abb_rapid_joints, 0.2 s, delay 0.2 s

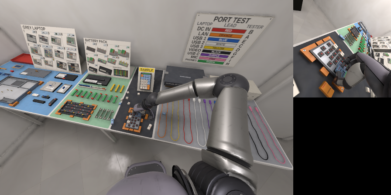R joints 111 35 45 112 -82 -19 -4, 435 -6 29, -2 -4 -100, 34 94 -5, 8, tips 15 23 91, 15 51 92, 6 37 56, -8 35 50. Torso joints 743. Base. Head -8 52. Camera 125 -12 609, 61 -8 -79, -14 -99 0
MoveAbsJ [110.7,34.7,44.5,111.9,-81.9,-19.1,-3.9], vmax, fine, tool0;
g_MoveTo 7.9;
Set_thumb [14.6,23.3,91.2];
Set_index [15.2,51.0,91.9];
Set_middle [5.6,36.6,56.0];
Set_ring [-8.0,34.7,49.7];
Set_torso [742.8];
Set_base [0.0,0.0,0.0];
Set_head [-8.0,52.1];

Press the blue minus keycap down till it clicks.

MoveAbsJ [112.8,33.8,44.9,110.8,-77.4,-26.4,-6.5], vmax, fine, tool0;
g_MoveTo 14.8;
Set_thumb [14.6,20.4,90.7];
Set_index [14.2,58.1,91.9];
Set_middle [5.6,36.6,61.0];
Set_ring [-8.1,33.8,53.7];
Set_base [-0.1,0.0,0.0];
